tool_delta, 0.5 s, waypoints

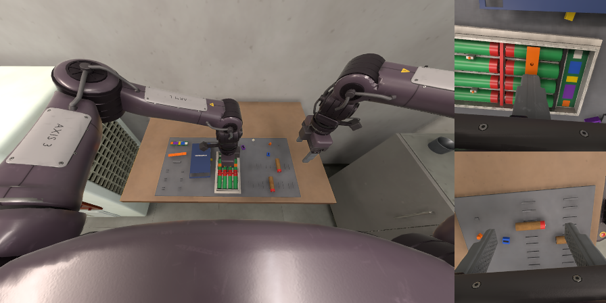R 279 471 301, 0 100 0, -1 0 -100, 80. L 1 585 300, 0 100 -1, 1 1 100, 0. Base. Head 0 58. Camera 628, 0 85 53, 100 0 0

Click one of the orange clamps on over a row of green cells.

R500501500 L500499514500500500501 B500500500
